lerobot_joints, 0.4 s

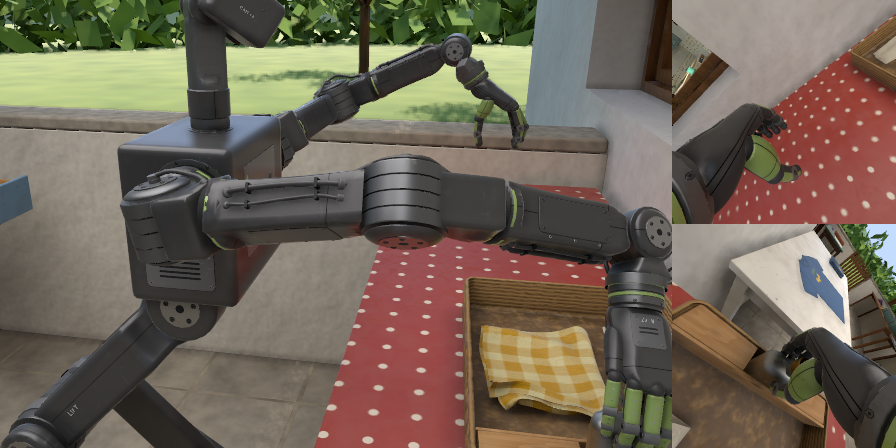R joints 104 15 -127 47 -89 94 -68, 622 -283 106, -8 0 -100, 6 -100 -1, 38, tips 15 20 125, 21 73 126, 4 73 126, -12 72 122, -28 70 110. L joints 118 75 -93 81 90 -78 6, 502 495 273, 0 0 -100, -100 1 0, 63, tips 15 -8 124, 21 -86 125, 4 -86 125, -12 -85 122, -27 -88 109. Torso joints 342. Base. Camera 385 -926 565, -16 93 -33, 98 17 1
{"right_j1.pos": 103.8, "right_j2.pos": 14.5, "right_j3.pos": -127.0, "right_j4.pos": 47.1, "right_j5.pos": -89.1, "right_j6.pos": 94.1, "right_j7.pos": -67.9, "right_grip.pos": 39, "right_thumb_x.pos": 15.3, "right_thumb_y.pos": 20.1, "right_thumb_z.pos": 124.6, "right_index_x.pos": 21.4, "right_index_y.pos": 73.2, "right_index_z.pos": 125.8, "right_middle_x.pos": 4.1, "right_middle_y.pos": 72.7, "right_middle_z.pos": 125.6, "right_ring_x.pos": -12.5, "right_ring_y.pos": 71.8, "right_ring_z.pos": 121.8, "right_little_x.pos": -27.7, "right_little_y.pos": 70.2, "right_little_z.pos": 109.6, "left_j1.pos": 117.6, "left_j2.pos": 75.0, "left_j3.pos": -92.6, "left_j4.pos": 81.0, "left_j5.pos": 89.8, "left_j6.pos": -78.0, "left_j7.pos": 5.8, "left_grip.pos": 65, "left_thumb_x.pos": 15.1, "left_thumb_y.pos": -8.1, "left_thumb_z.pos": 124.4, "left_index_x.pos": 21.2, "left_index_y.pos": -85.6, "left_index_z.pos": 125.1, "left_middle_x.pos": 4.2, "left_middle_y.pos": -85.6, "left_middle_z.pos": 125.2, "left_ring_x.pos": -12.3, "left_ring_y.pos": -85.4, "left_ring_z.pos": 121.6, "left_little_x.pos": -27.5, "left_little_y.pos": -87.6, "left_little_z.pos": 109.4, "t1.pos": 341.8, "forward.pos": 0.0, "left.pos": 0.0, "turn_left.pos": 0.0}

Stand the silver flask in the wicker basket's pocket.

{"right_j1.pos": 104.0, "right_j2.pos": 14.7, "right_j3.pos": -126.9, "right_j4.pos": 47.4, "right_j5.pos": -89.1, "right_j6.pos": 94.2, "right_j7.pos": -67.9, "right_grip.pos": 73, "right_thumb_x.pos": 15.3, "right_thumb_y.pos": 3.9, "right_thumb_z.pos": 124.0, "right_index_x.pos": 21.4, "right_index_y.pos": 91.4, "right_index_z.pos": 124.7, "right_middle_x.pos": 4.1, "right_middle_y.pos": 89.8, "right_middle_z.pos": 125.0, "right_ring_x.pos": -12.5, "right_ring_y.pos": 88.0, "right_ring_z.pos": 121.8, "right_little_x.pos": -27.6, "right_little_y.pos": 90.1, "right_little_z.pos": 108.6, "left_j1.pos": 117.6, "left_j2.pos": 75.0, "left_j3.pos": -92.6, "left_j4.pos": 81.0, "left_j5.pos": 89.8, "left_j6.pos": -78.1, "left_j7.pos": 5.8, "left_grip.pos": 65, "left_thumb_x.pos": 15.2, "left_thumb_y.pos": -8.6, "left_thumb_z.pos": 124.3, "left_index_x.pos": 21.2, "left_index_y.pos": -85.6, "left_index_z.pos": 125.5, "left_middle_x.pos": 4.1, "left_middle_y.pos": -86.2, "left_middle_z.pos": 124.7, "left_ring_x.pos": -12.1, "left_ring_y.pos": -85.8, "left_ring_z.pos": 121.8, "left_little_x.pos": -27.5, "left_little_y.pos": -87.8, "left_little_z.pos": 109.4, "t1.pos": 341.8, "forward.pos": 0.1, "left.pos": 0.1, "turn_left.pos": 0.0}
